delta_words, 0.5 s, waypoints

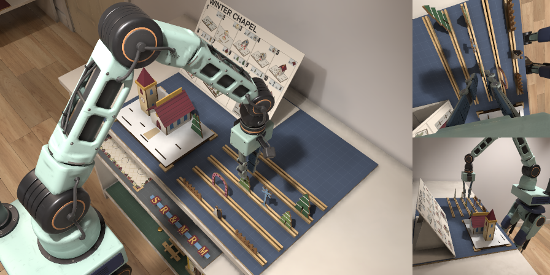R 112 979 699, 0 100 0, -75 0 -66, 22. Base. Camera 1914, 0 77 64, 100 0 0

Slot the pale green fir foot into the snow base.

R left 1 down 32 tipaway 0 B500500500
